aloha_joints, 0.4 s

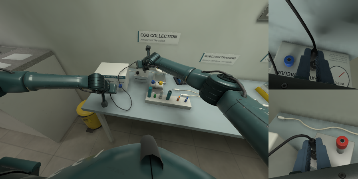R joints 80 3 -87 47 -122 34 30, 735 49 133, 72 39 -57, 47 -88 -2, 12. L joints 88 51 -105 117 -135 68 -99, 506 207 68, 57 4 -82, -4 100 1, 12. Torso joints 354. Base. Camera 111 10 486, 72 9 -69, 12 -99 0
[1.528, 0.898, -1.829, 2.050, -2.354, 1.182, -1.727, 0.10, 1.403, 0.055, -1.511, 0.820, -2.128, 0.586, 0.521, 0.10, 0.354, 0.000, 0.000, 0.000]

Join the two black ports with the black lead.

[1.532, 0.920, -1.825, 2.012, -2.332, 1.140, -1.775, 0.00, 1.381, 0.035, -1.524, 0.805, -2.166, 0.572, 0.549, 0.00, 0.354, 0.000, 0.000, 0.000]
